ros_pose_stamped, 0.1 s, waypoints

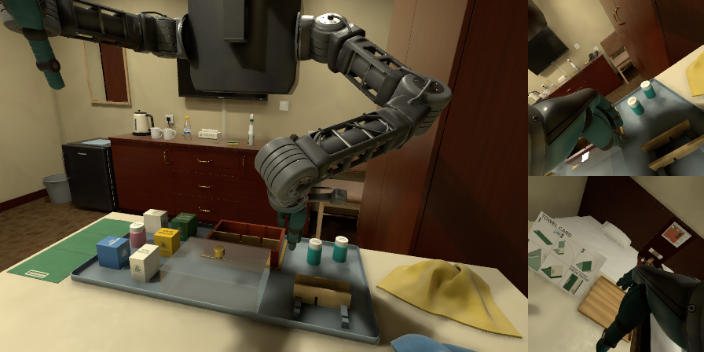R 629 -92 1212, 0 0 -100, 100 0 0, 96, tips 15 -12 123, 21 106 124, 4 106 125, -13 107 122. L 374 215 916, -8 0 -100, 100 1 -8, 12, tips 15 -34 124, 24 -60 125, 7 -60 125, -10 -40 66. Camera 862 239 1204, -94 -18 -30, -20 98 4
right_pose: {position: {x: 0.6292, y: -0.0919, z: 1.2123}, orientation: {x: -0.707, y: -0.707, z: 0.000, w: 0.000}}
right_gripper: {position: 0.0960}
right_thumb: {thumb_x: 0.0149, thumb_y: -0.0120, thumb_z: 0.1231}
right_index: {index_x: 0.0211, index_y: 0.1056, index_z: 0.1242}
right_middle: {middle_x: 0.0039, middle_y: 0.1063, middle_z: 0.1253}
right_ring: {ring_x: -0.0126, ring_y: 0.1067, ring_z: 0.1216}
left_pose: {position: {x: 0.3741, y: 0.2152, z: 0.9158}, orientation: {x: -0.704, y: -0.709, z: 0.029, w: 0.028}}
left_gripper: {position: 0.0115}
left_thumb: {thumb_x: 0.0145, thumb_y: -0.0336, thumb_z: 0.1242}
left_index: {index_x: 0.0240, index_y: -0.0601, index_z: 0.1254}
left_middle: {middle_x: 0.0065, middle_y: -0.0602, middle_z: 0.1250}
left_ring: {ring_x: -0.0098, ring_y: -0.0399, ring_z: 0.0663}

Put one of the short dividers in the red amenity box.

right_pose: {position: {x: 0.6292, y: -0.0920, z: 1.2124}, orientation: {x: -0.707, y: -0.707, z: 0.000, w: 0.000}}
left_pose: {position: {x: 0.3911, y: 0.2433, z: 0.9153}, orientation: {x: -0.681, y: -0.731, z: 0.029, w: 0.027}}
left_gripper: {position: 0.0112}
left_thumb: {thumb_x: 0.0145, thumb_y: -0.0340, thumb_z: 0.1242}
left_middle: {middle_x: 0.0066, middle_y: -0.0603, middle_z: 0.1250}
left_ring: {ring_x: -0.0098, ring_y: -0.0399, ring_z: 0.0664}
